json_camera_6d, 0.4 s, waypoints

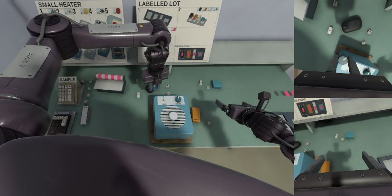R 387 25 589, 7 -33 94, 100 8 -5, 110. L 37 -56 652, 1 50 87, 95 -26 15, 29. Base. Camera 702, 0 -50 -86
{"right": {"position": [0.387, 0.025, 0.589], "rotation": [0.061, -0.939, -0.338, 0.996, 0.081, -0.046], "gripper": 0.110}, "left": {"position": [0.037, -0.056, 0.652], "rotation": [-0.299, -0.826, 0.478, 0.954, -0.261, 0.145], "gripper": 0.029}, "base": [0.000, 0.000, 0.000]}

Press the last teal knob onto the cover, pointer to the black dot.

{"right": {"position": [0.388, 0.025, 0.589], "rotation": [0.061, -0.939, -0.339, 0.996, 0.081, -0.046], "gripper": 0.110}, "left": {"position": [0.086, -0.012, 0.637], "rotation": [-0.689, -0.627, 0.364, 0.725, -0.596, 0.346], "gripper": 0.000}, "base": [0.000, 0.000, 0.000]}
